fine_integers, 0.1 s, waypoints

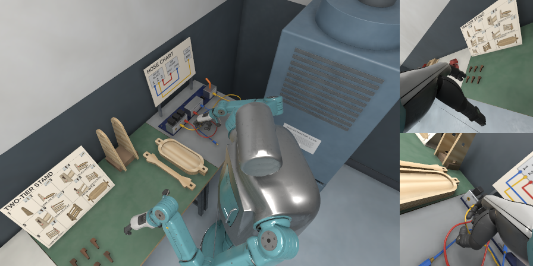R 140 -557 94, 5 4 -100, 90 -43 3, 13, tips 17 27 106, 17 66 108, 7 44 74. L 469 62 286, 0 0 -100, -100 0 0, 96, tips 15 12 123, 21 -106 124, 4 -106 125. Base. Camera 294 417 1315, -9 -61 -79, -99 15 0
14044,-55737,9402,-26500,-16794,-1029,1275,1705,2722,10646,1730,6630,10775,662,4364,7418,46878,6204,28615,-22213,22214,-7,9600,1516,1196,12310,2121,-10564,12425,410,-10617,12530,0,0,0

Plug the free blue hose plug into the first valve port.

12943,-54893,8695,-24018,-20043,-1008,1261,1692,2647,10678,1773,6639,10712,661,4375,7361,46877,6202,28580,-22214,22212,1,9600,1516,1196,12310,2121,-10564,12425,410,-10617,12530,-61,-50,-2
